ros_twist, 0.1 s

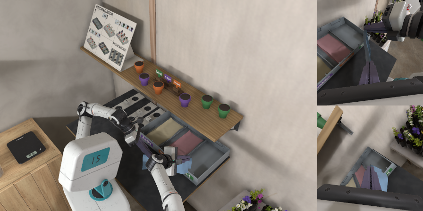R 506 -62 1067, 81 9 -58, -45 -54 -71, 2. L 366 65 1068, 30 -52 -80, -60 -75 27, 2. Base. Camera -77 -660 2153, 43 61 -66, 82 -57 -1

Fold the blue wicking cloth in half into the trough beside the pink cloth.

right_twist: {linear: {x: 0.057, y: 0.042, z: -0.003}, angular: {x: 0.24, y: -0.15, z: 0.47}}
right_gripper: {position: 0.000}
left_twist: {linear: {x: 0.007, y: -0.037, z: 0.002}, angular: {x: -0.06, y: 0.05, z: 0.49}}
left_gripper: {position: 0.002}
cmd_vel: {linear: {x: 0.000, y: 0.000}, angular: {z: 0.00}}
